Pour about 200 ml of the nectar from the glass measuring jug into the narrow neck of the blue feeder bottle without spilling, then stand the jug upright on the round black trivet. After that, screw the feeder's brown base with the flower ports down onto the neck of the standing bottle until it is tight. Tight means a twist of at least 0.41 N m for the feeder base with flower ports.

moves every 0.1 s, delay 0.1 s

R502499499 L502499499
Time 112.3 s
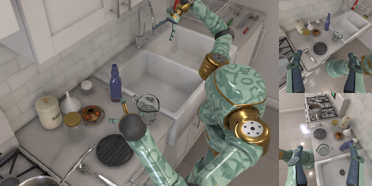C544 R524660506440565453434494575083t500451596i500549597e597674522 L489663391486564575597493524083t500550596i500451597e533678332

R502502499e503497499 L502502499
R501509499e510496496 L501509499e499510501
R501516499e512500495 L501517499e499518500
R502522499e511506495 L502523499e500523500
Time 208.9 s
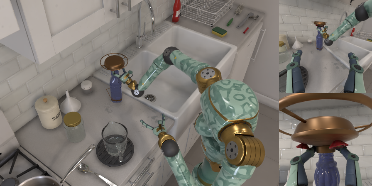C544 R468723528431447550559500581028t500481596i500519596e539699518 L514726444465507593594500535083t500550596i500451597e561747354

R502500500
hold
hold
hold
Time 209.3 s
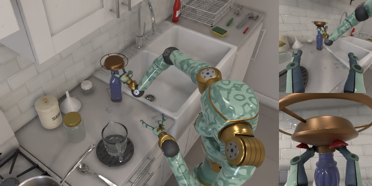C544 R468723528431447550559500581028t500481596i500519596e539699518 L514726444465507593594500535083t500550596i500451597e561747354

hold
hold
hold
hold
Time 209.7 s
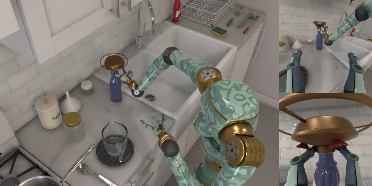C544 R468723528431447550559500581028t500481596i500519596e539699518 L514726444465507593594500535083t500550596i500451597e561747354

hold
hold
R501499499
hold
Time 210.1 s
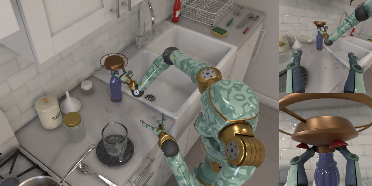C544 R468723528431447550559500581028t500481596i500519596e539699518 L514726444465507593594500535083t500550596i500451597e561747354

hold
hold
Rt500527486i500463477
Rt500513496i500481494
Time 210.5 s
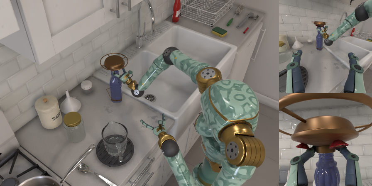C544 R468723528431448550559500581028t500481596i500519596e539699518 L514726444465507593594500535083t500550596i500451597e561747354

Rt500499500i500500501
Rt500497500i500502500
Rt500496500i500504500
Rt500495500i500505499
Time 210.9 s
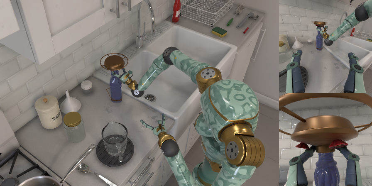C544 R468723528431448550559500581033t500477596i500522597e539699518 L514726444465507593594500535083t500550596i500451597e560747354

hold
R502498499t500498500
Ri500501500
hold
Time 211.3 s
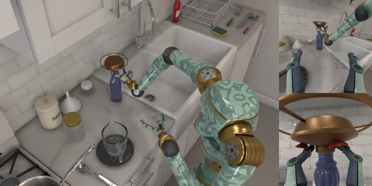C544 R468723528431448550559500581041t500473596i500526596e539699518 L514726444465507593594500535083t500550596i500451597e561747354

hold
hold
hold
hold
